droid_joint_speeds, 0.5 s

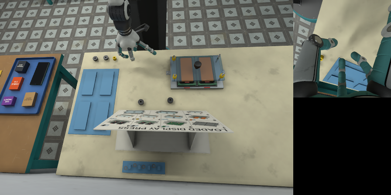R joints 7 24 137 1 19 17, 404 -42 92, -1 1 -100, 90 -43 -1, 43, tips 0 -30 146, 113 -37 129, 18 24 146, -18 24 146, -112 -36 129. Torso joints 780. Base. Camera 928 114 739, -39 -10 -92, -3 99 -10

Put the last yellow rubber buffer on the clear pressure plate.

[0.58, 0.20, -0.04, -0.03, -0.17, -0.56, 0.72, 0.000, 0.000, 0.000, 0.000, 0.000, 0.000, 0.000, 0.000, 0.000, 0.000, 0.000, 0.000, 0.000, 0.000, 0.000, 0.000, 0.000, 0.000, 0.000]
